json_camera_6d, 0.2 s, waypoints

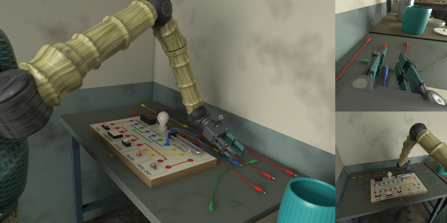R 263 154 1142, 60 63 -49, -79 36 -50, 34. Base. Camera 566, 5 -94 -33
{"arm": {"position": [0.263, 0.154, 1.142], "rotation": [0.140, -0.685, -0.715, -0.789, 0.360, -0.498], "gripper": 0.034}, "base": [0.000, 0.000, 0.000]}

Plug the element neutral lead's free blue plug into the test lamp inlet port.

{"arm": {"position": [0.265, 0.165, 1.161], "rotation": [0.268, -0.739, -0.618, -0.782, 0.207, -0.587], "gripper": 0.028}, "base": [0.000, 0.000, 0.000]}
